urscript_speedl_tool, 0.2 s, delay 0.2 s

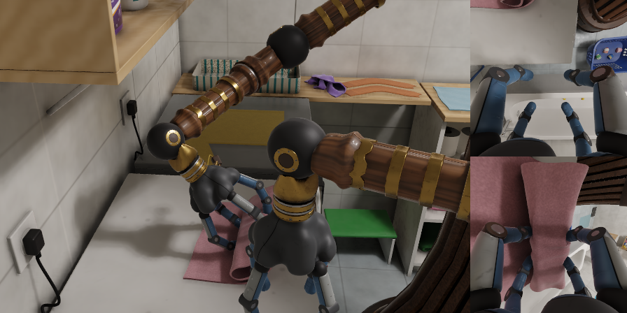R 36 665 878, 66 75 -7, 45 -47 -76, 86, tips 0 -55 178, 50 8 178, 6 51 178, -50 -8 178. L 83 574 558, 0 100 0, 78 0 63, 90, tips 0 55 179, 54 0 178, 0 -55 179, -55 0 179. Camera 723, 0 48 88, 100 0 0

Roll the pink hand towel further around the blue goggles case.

speedl(in_tool([0.000, 0.000, 0.000, 0.00, 0.00, 0.00]), a=5) # right
rq_move(162) # right
set_thumb([0.000, 0.005, -0.002]) # right
set_index([-0.006, 0.001, -0.002]) # right
set_middle([0.000, 0.000, 0.000]) # right
set_ring([0.000, 0.000, 0.000]) # right
speedl(in_tool([-0.002, 0.000, 0.000, 0.00, 0.00, 0.00]), a=5) # left
rq_move(137) # left
set_thumb([0.000, 0.000, 0.000]) # left
set_index([0.000, 0.000, 0.000]) # left
set_middle([0.000, 0.000, 0.000]) # left
set_ring([0.000, 0.000, 0.000]) # left
